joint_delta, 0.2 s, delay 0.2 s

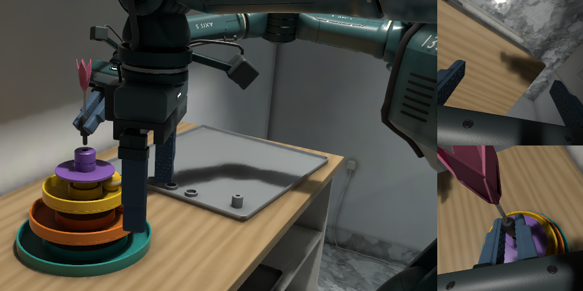R joints 96 17 -103 60 -52 38 -37, 654 31 225, 33 69 -64, 90 -43 0, 14. L joints -35 125 34 94 118 -83 22, 453 380 276, 0 0 -100, 0 100 0, 110. Torso joints 353. Base. Camera 332 883 511, 10 -94 -33, -99 -13 7

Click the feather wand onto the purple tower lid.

R485498500496497491492486 B500500500
